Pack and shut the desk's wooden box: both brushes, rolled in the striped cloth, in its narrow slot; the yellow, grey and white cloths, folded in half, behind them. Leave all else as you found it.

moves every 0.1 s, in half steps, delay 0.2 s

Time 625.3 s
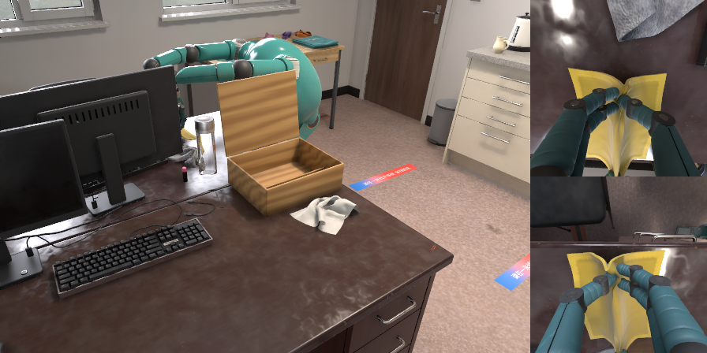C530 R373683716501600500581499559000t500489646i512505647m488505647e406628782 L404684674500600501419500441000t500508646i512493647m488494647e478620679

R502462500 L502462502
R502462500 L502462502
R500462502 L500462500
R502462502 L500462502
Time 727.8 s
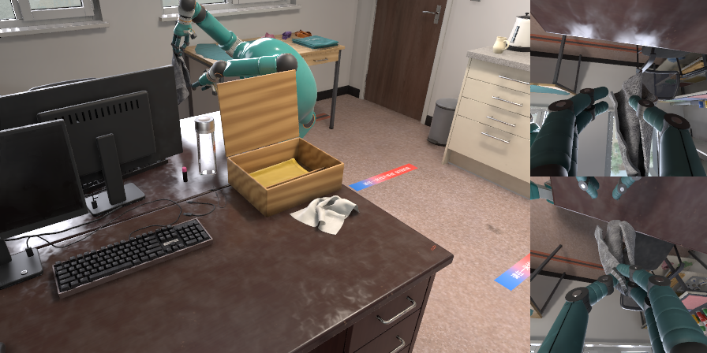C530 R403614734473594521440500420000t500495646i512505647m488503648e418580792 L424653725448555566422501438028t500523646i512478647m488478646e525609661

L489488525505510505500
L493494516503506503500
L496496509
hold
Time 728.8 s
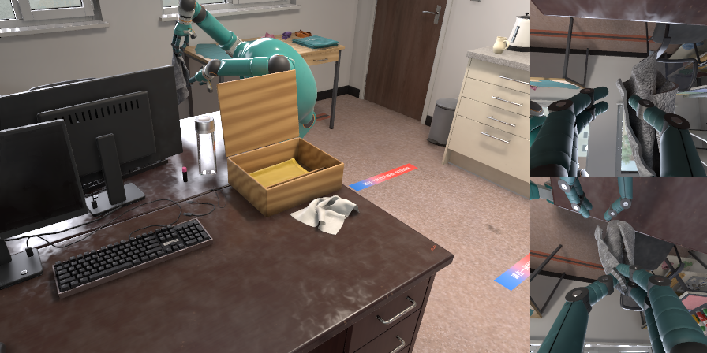C530 R403614734473594521440500420000t500495646i512505647m488503648e418580792 L421650733452550572417500445028t500523646i512478647m488478646e517611661

L487504515
L484508520t500499500i500501500
L483510522
L481510523
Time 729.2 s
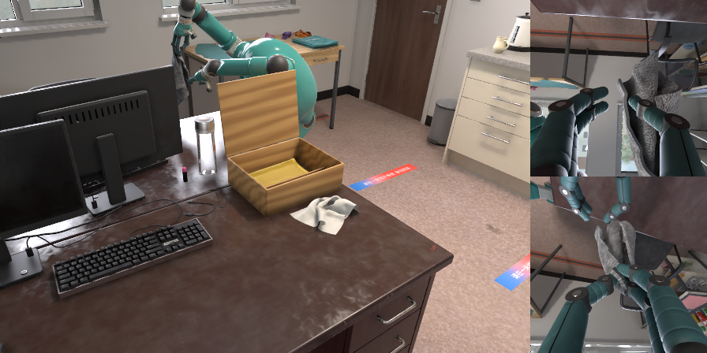C530 R403614734473594521440500420000t500495646i512505647m488503648e418580792 L420651735452550572417500445028t500523646i512478647m488478646e515611662

L481512525t500496499i500503500m500503500
L483512524t500499500i500501500m500499500
L484512522t500496499i500503499m500502499
L486514520t500501500i500499500m500501500
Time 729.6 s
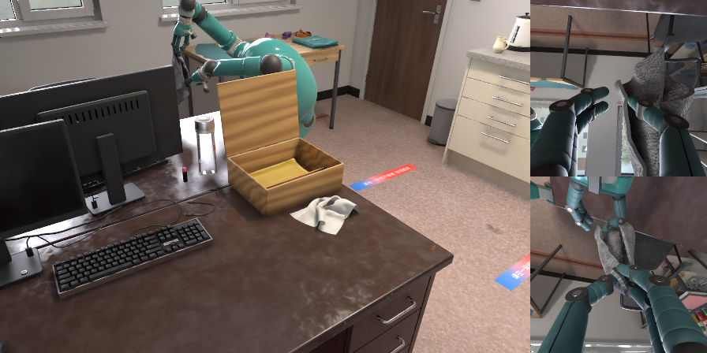C530 R403614734473594521440500420000t500495646i512505647m488503648e418580792 L415653740452550572417500445026t500522645i512479647m488479646e508611663

L491512514i500499500
L494510512m500500501
hold
hold
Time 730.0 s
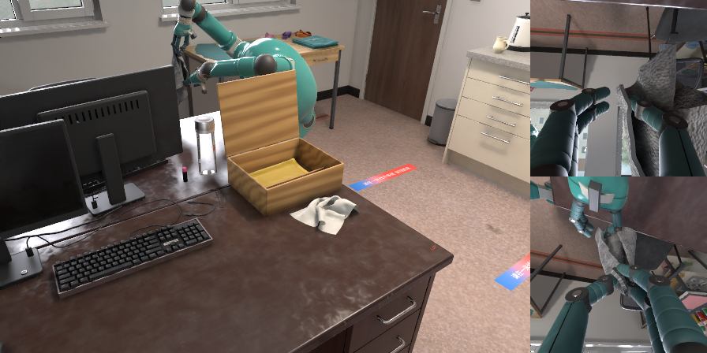C530 R403614734473594521440500420000t500495646i512505647m488503648e418580792 L412656744452550572417500445024t500520645i512480646m488480646e503611664

hold
hold
hold
hold
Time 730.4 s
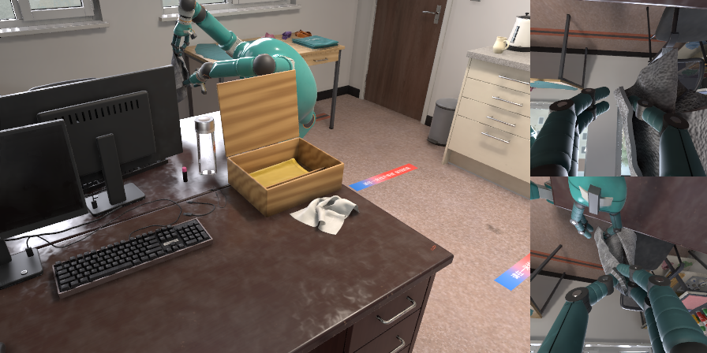C530 R403614734473594521440500420000t500495646i512505647m488503648e418580792 L412657745452550572417500444025t500521645i512480646m488480647e502611664

hold
hold
hold
hold
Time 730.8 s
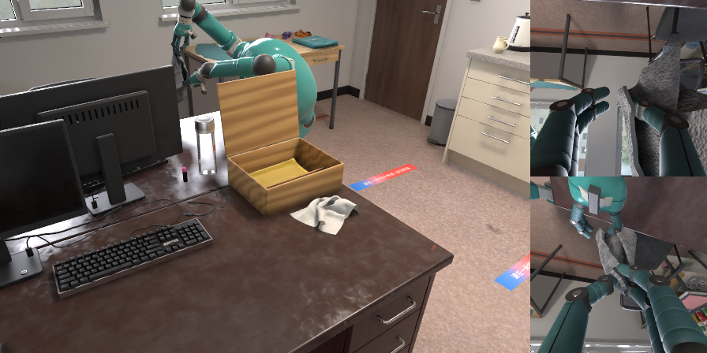C530 R403614734473594521440500420000t500495646i512505647m488503648e418580792 L412656745452550572417500444025t500521645i512480646m488480647e502611664

hold
hold
hold
hold
hold
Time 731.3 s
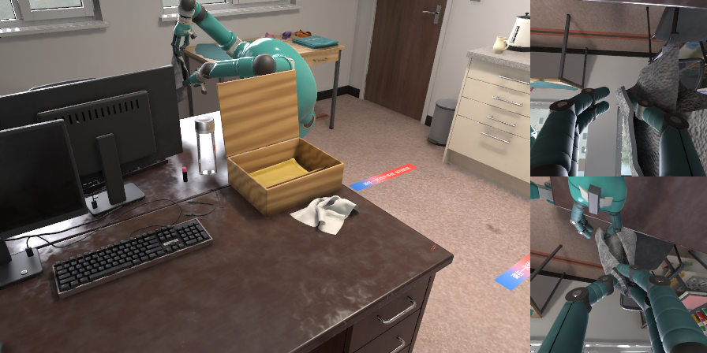C530 R403614734473594521440500420000t500495646i512505647m488503648e418580792 L412656745452550572417500444025t500521645i512480646m488480647e502611664

L498498500t500498500i500502500m500502499
L496496501m500503499
L495494503i500502500m500504500
L495496503t500497499i500502499m500503499
L496498501t500491497i500507498m500507498
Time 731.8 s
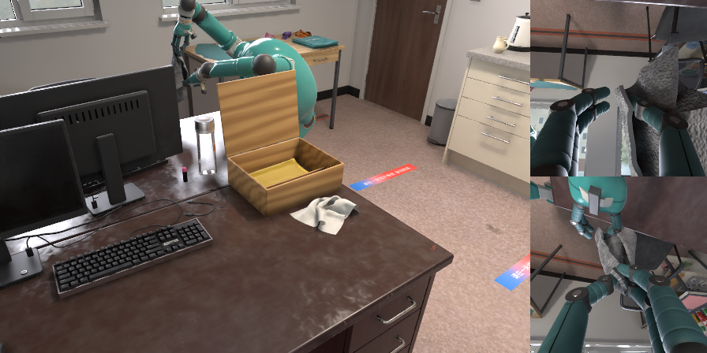C530 R403614734473594521440500420000t500495646i512505647m488503648e418580792 L412656745452550572417500444022t500520645i512481646m488481646e502611665

Lt500499500i500501500m500501500
Lt500495499i500504499m500504499
Lt500502501i500499501m500499501
Lt500496499i500503499m500503499
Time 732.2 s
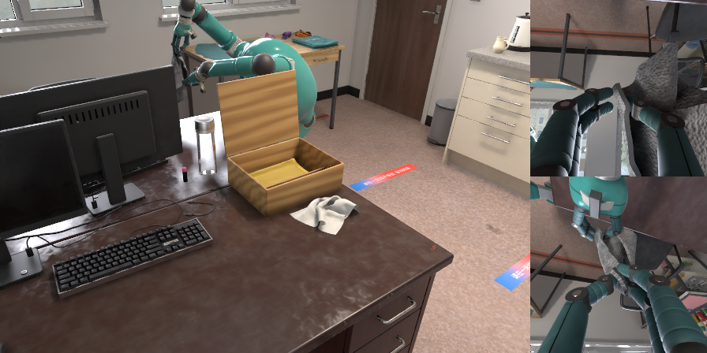C530 R403614734473594521440500420000t500495646i512505647m488503648e418580792 L411655745452550572417500445012t500514643i512485645m488486645e501611665

Lt500504501i500498501m500497501
Lt500504502m500497501
Lt500499501i500502501m500502501
Lt500497501i500503501
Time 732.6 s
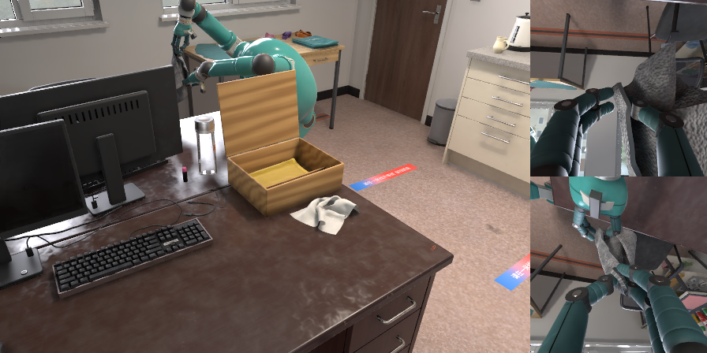C530 R403614734473594521440500420000t500495646i512505647m488503648e418580792 L411655745452550572417500444013t500515644i512485646m488486646e501611665

Lt500496500i500504500
Lt500496500i500505500m500504500
Lt500495500i500505500m500504500
Li500505500m500504500
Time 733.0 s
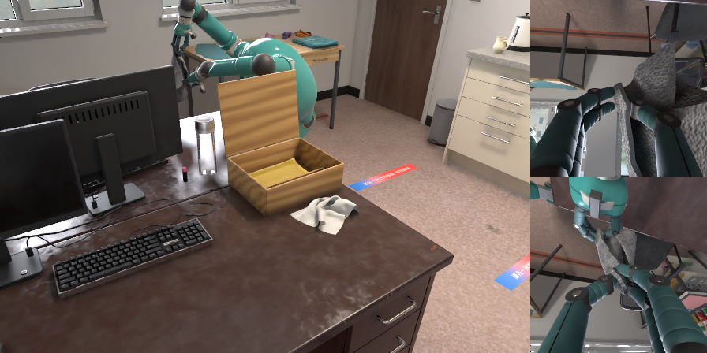C530 R403614734473594521440500420000t500495646i512505647m488503648e418580792 L411656745452550572417500444008t500513645i512488646m488488646e501611665

Lt500496500i500505500m500505500
Lt500495500i500505500m500505500
Li500505500m500505500
Lt500495500i500505500m500505500
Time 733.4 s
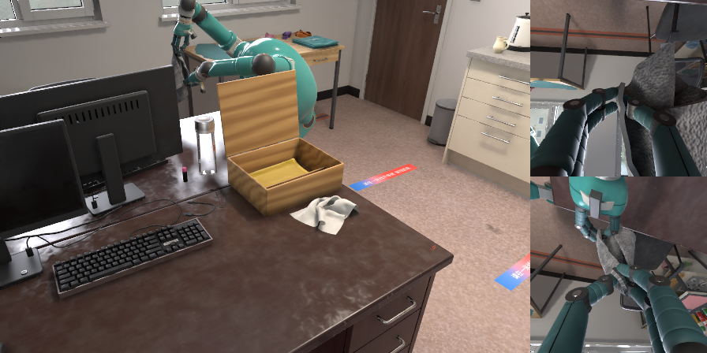C530 R403614734473594521440500420000t500495646i512505647m488503648e418580792 L411655745452550572417500444000t500508645i512493647m488493647e501611665

Lt500494500i500506500m500506500
Lt500492497i500507497m500506498
Lt500485493i500513494m500511495
Lt500480489i500517491m500516492
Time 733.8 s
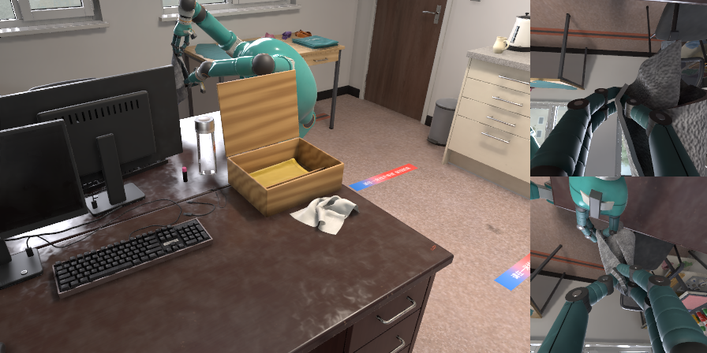C530 R403614734473594521440500420000t500495646i512505647m488503648e418580792 L411655745452550572417500444000t500507647i512494649m488495648e501611665

Li500517492
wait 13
R500500498500498500500 L503498493498500498500
R500502498500492500500 L505496487497500497500
R498502498500486498500 L510494479495500497500
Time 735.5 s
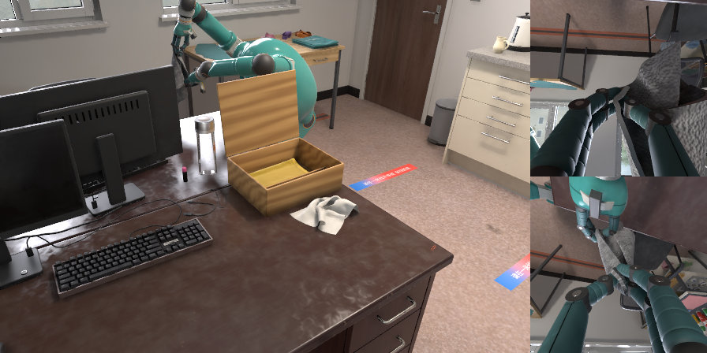C530 R403614734473594520440500420000t500495646i512505647m488503648e418580792 L411656745452550572417500445000t500505646i512496648m488496647e501611665

R495502497500482498500e496494511 L512492473493500495500
R495504495500478498500 L512488464490500494500
R495504495500474498500 L513488460488500492500
R493506495500472498500 L513490460488500492500e519478504
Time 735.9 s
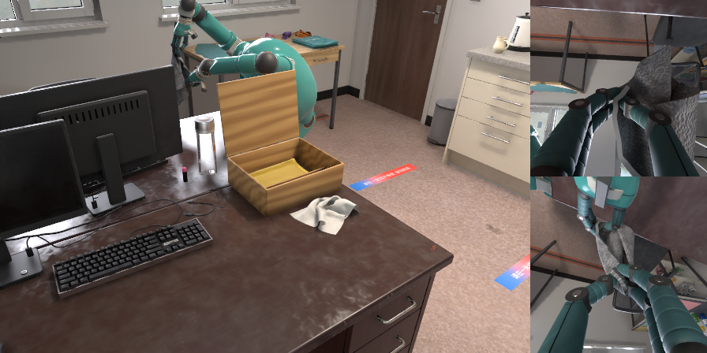C530 R402614733471594517450500413000t500495646i512505647m488503648e417580794 L413654740454555570417500444000t500505646i512496648m488496647e505608665

R493506495500472498500 L511488459488500492500e519478504
R492506494499472496500 L509486459488500492500e515480505
R492506492499474496500 L509488459488500492500
R492506494500474498500 L508488461488500491500
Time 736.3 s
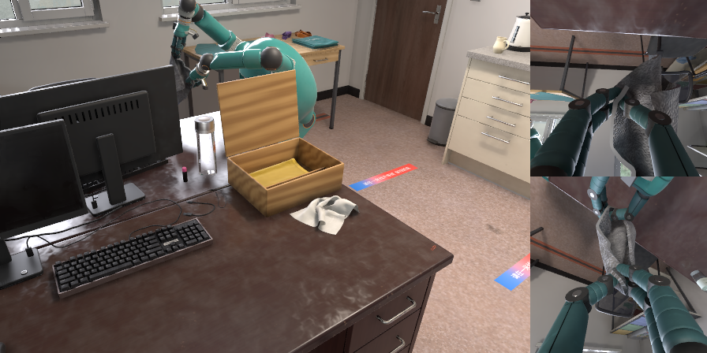C530 R401615732470595510469501405000t500495646i512505647m488503648e414580796 L416651731457563564417500444000t500505646i512496648m488496647e509604665

R492506494500472498500 L508488461488500491500
R492508492500472498500 L506488464488500492500
R492508492500474498500 L504488462488500492500
R492508492500472498500 L504488462488500491500
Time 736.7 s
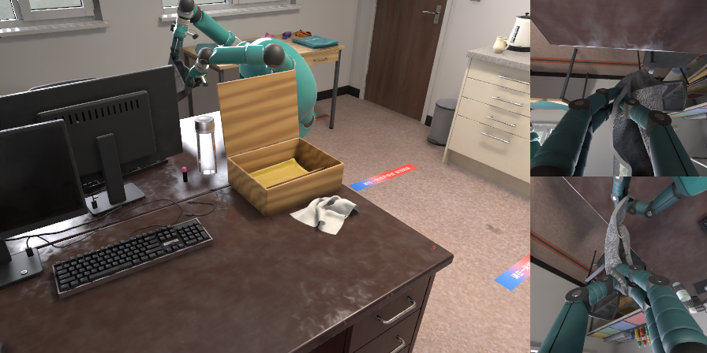C530 R399617730470595504490501401000t500495646i512505647m488504648e411581798 L418649722461571558417500444000t500505646i512496648m488496648e512601666

R492510492500472498500 L502488463486500491500
R490512490500474498500 L500488463486500491500
R490512490502474498500m500484492 L498488464486500491500m500514493
R491512488502472498500e493508504 L497486462486500491500
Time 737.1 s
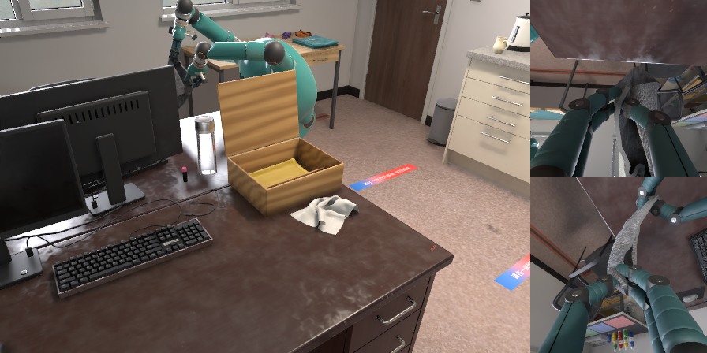C530 R397619728471596497511500401000t500495646i512504647m488504648e408583800 L419646713466579551417500444000t500505646i512496648m488496648e512599667

R491514488500472498500e493506504 L495486462485500489500
R491514488500474498500 L494488463485500489500t500482491
R489514488502474498500 L492488463486500491500
R489514488502472498500 L492490465486500491500
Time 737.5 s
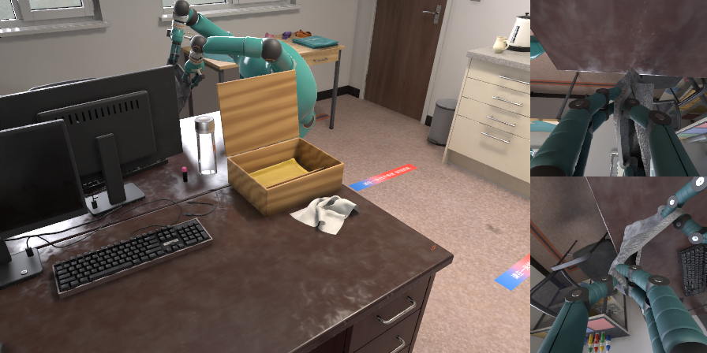C530 R395622725474596492531500405000t500495646i512504647m488504648e406585801 L418644705473586542417501445000t500505646i512496647m488496648e509596669

R489514488500472498500 L492490467486500491500
R489514488500472498500 L491490469486500491500
R487514489502472498500 L489490472486500491500
R487514489500474498500 L489492472486500491500
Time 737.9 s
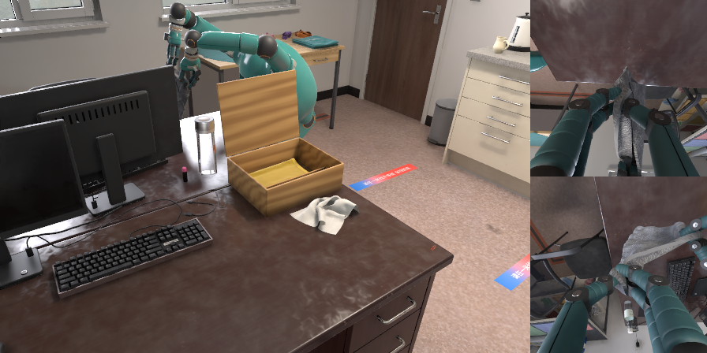C530 R393625722478597487550500414000t500495646i512504647m488504648e404589800 L417641696479592533417500445000t500505646i512496647m488496648e504594672

R489514488500474500500 L489492472488500492500e475486518
R490514490500472500500 L490494474488500492500
R490514490500472500500 L488494474486500493500
R486514491500474500500 L488494474486498491500
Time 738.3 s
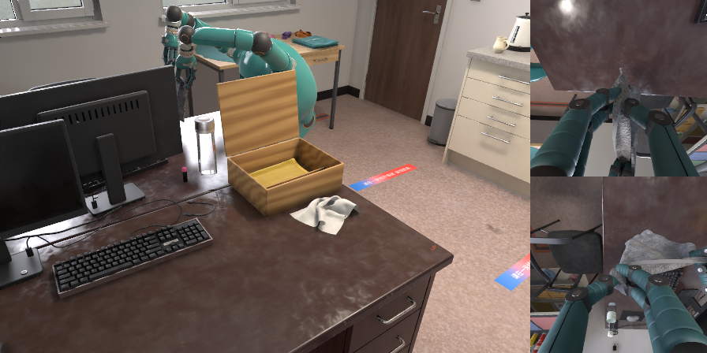C530 R390628719482597483567500426000t500495646i512504647m488504648e401592800 L415640690485596524417500445000t500505646i512496647m488496648e498591675

R487514489500472500500 L488492476488498491500
R487516489500472500500 L486494476488500492500
R487514489500474500500e496512499 L486496476486500493500
R487516489500474500500e497508497 L485496479486500493500
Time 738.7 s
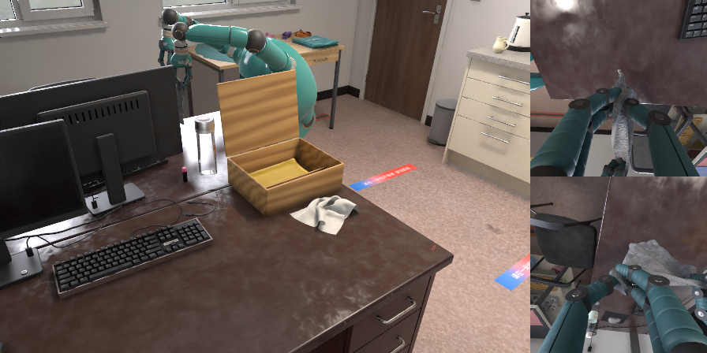C530 R388631717486597480581500442000t500495646i512504647m488504648e399596799 L412638684491599514417501444000t500505646i512496647m488496648e492590679

R488516491500472500500 L485496481488500492500
R488514491500476500500 L486498483490500492500
R490512492500480500500 L489498486490500494500
R492508494500484500500 L491498490493500495500
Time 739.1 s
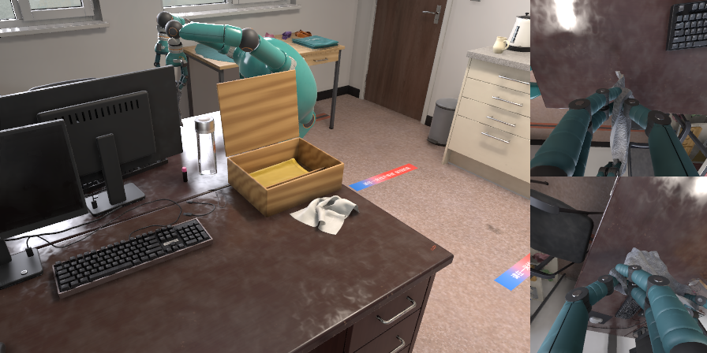C530 R385634715490597477591500459000t500495646i512504647m488504648e398598799 L409637679497600505417500444000t500505646i512497647m488496648e485590684

R495504497500490500500 L494498493495500497500
R498502498
hold
hold
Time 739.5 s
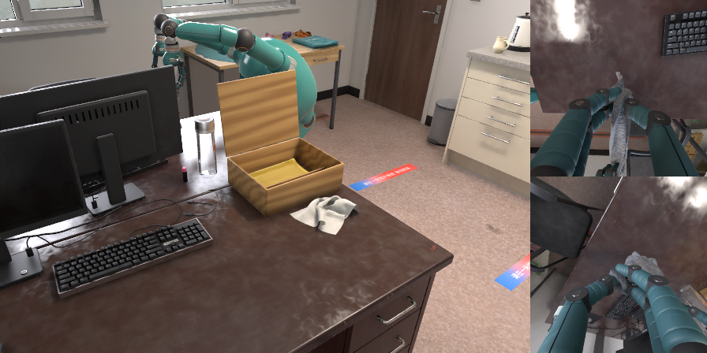C530 R383636713493597477595500469000t500496646i512504647m488504648e398600797 L407637677500600500417500444000t500505646i512497647m488496648e480590687

hold
hold
hold
hold
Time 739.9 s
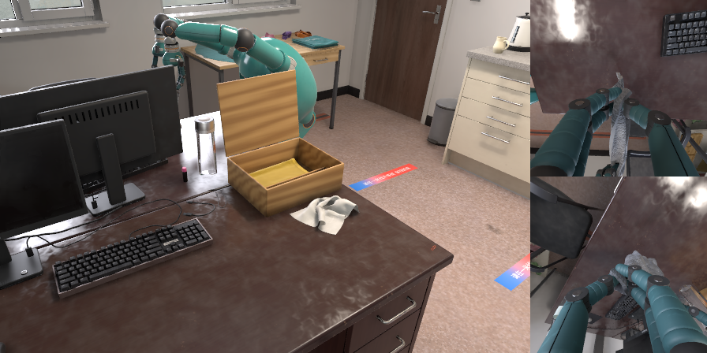C530 R383636713492597477595500469000t500496646i512504647m488504648e398601797 L407637677500600500417500444000t500505646i512497647m488496648e480590687

R500500500500498500500
hold
hold
hold
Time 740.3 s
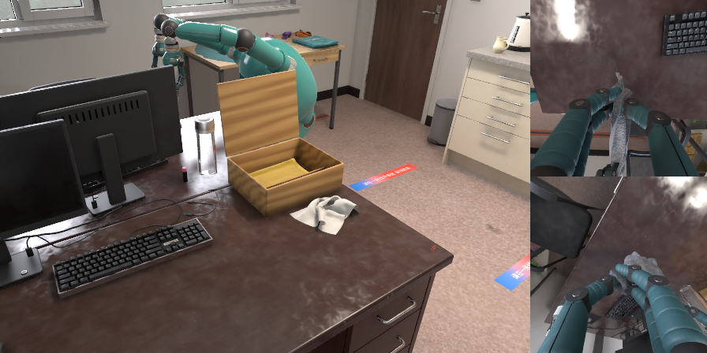C530 R383636713493597477595500469000t500496646i512504647m488504648e398601797 L407637677500600500417500444000t500505646i512497647m488496648e480590687

hold
hold
R500500500500504500500
R500500500500510500500
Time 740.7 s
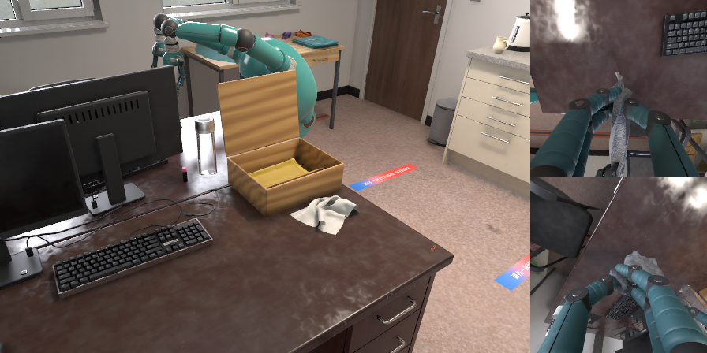C530 R383636713493597477595500469000t500496646i512504647m488504648e398601797 L407637677500600500417500444000t500505646i512497647m488496648e480590687

R500500500502514500500
R500500500503518497500
R500498500503524497500
R498498502502528498500
